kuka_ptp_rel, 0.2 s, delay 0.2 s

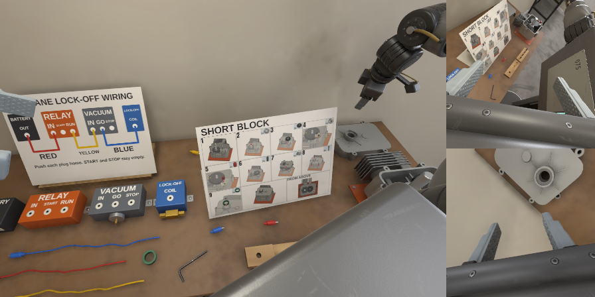R joints 108 84 -109 81 -73 -15 53, 440 -747 219, 24 -31 -92, -47 79 -39, 66. L joints 96 39 -38 132 -65 35 -46, 331 69 544, -13 -81 -56, -97 -3 26, 110. Torso joints 791. Base. Camera 118 -36 683, 57 -30 -77, -47 -88 0

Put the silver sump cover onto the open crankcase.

R: PTP_REL {A1 -3.70, A2 -1.87, A3 -0.42, A4 -5.43, A5 1.41, A6 4.91, A7 8.12}
L: PTP_REL {A1 0.01, A2 -0.08, A3 -0.08, A4 -0.12, A5 -0.06, A6 -0.04, A7 -0.10}
